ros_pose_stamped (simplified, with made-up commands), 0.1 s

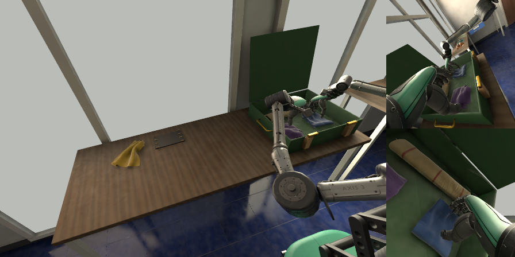R 617 -131 43, -23 -2 -97, 97 10 -23, 55, tips 15 11 125, 21 81 125, 4 81 125, -12 82 121, -28 83 109. L 477 162 198, 11 -32 -94, -33 88 -34, 65, tips 15 -6 124, 21 -87 125, 4 -87 125, -12 -87 122, -28 -90 109. Base. Camera -30 735 700, 76 -16 -63, -27 -96 -8
right_pose: {position: {x: 0.6169, y: -0.1313, z: 0.0429}, orientation: {x: -0.665, y: -0.738, z: 0.084, w: 0.080}}
right_gripper: {position: 0.0550}
right_thumb: {thumb_x: 0.0151, thumb_y: 0.0113, thumb_z: 0.1246}
right_index: {index_x: 0.0213, index_y: 0.0815, index_z: 0.1254}
right_middle: {middle_x: 0.0036, middle_y: 0.0811, middle_z: 0.1255}
right_ring: {ring_x: -0.0124, ring_y: 0.0817, ring_z: 0.1214}
right_little: {little_x: -0.0278, little_y: 0.0834, little_z: 0.1092}
left_pose: {position: {x: 0.4765, y: 0.1622, z: 0.1978}, orientation: {x: -0.174, y: 0.970, z: -0.170, w: 0.026}}
left_gripper: {position: 0.0654}
left_thumb: {thumb_x: 0.0146, thumb_y: -0.0063, thumb_z: 0.1243}
left_index: {index_x: 0.0213, index_y: -0.0868, index_z: 0.1250}
left_middle: {middle_x: 0.0039, middle_y: -0.0867, middle_z: 0.1253}
left_ring: {ring_x: -0.0124, ring_y: -0.0875, ring_z: 0.1219}
left_little: {little_x: -0.0277, little_y: -0.0895, little_z: 0.1091}
base: {forward: 0.0000, left: 0.0000, turn_left: 0.000}

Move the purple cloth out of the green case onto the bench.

right_pose: {position: {x: 0.6174, y: -0.1313, z: 0.0442}, orientation: {x: -0.666, y: -0.738, z: 0.083, w: 0.074}}
right_gripper: {position: 0.0555}
right_thumb: {thumb_x: 0.0151, thumb_y: 0.0111, thumb_z: 0.1243}
right_index: {index_x: 0.0213, index_y: 0.0816, index_z: 0.1256}
right_middle: {middle_x: 0.0037, middle_y: 0.0816, middle_z: 0.1254}
right_ring: {ring_x: -0.0123, ring_y: 0.0822, ring_z: 0.1213}
right_little: {little_x: -0.0276, little_y: 0.0838, little_z: 0.1090}
left_pose: {position: {x: 0.4763, y: 0.1622, z: 0.1981}, orientation: {x: -0.174, y: 0.970, z: -0.170, w: 0.026}}
left_gripper: {position: 0.0655}
left_thumb: {thumb_x: 0.0147, thumb_y: -0.0063, thumb_z: 0.1243}
left_index: {index_x: 0.0212, index_y: -0.0870, index_z: 0.1250}
left_ring: {ring_x: -0.0124, ring_y: -0.0877, ring_z: 0.1219}
left_little: {little_x: -0.0276, little_y: -0.0887, little_z: 0.1093}
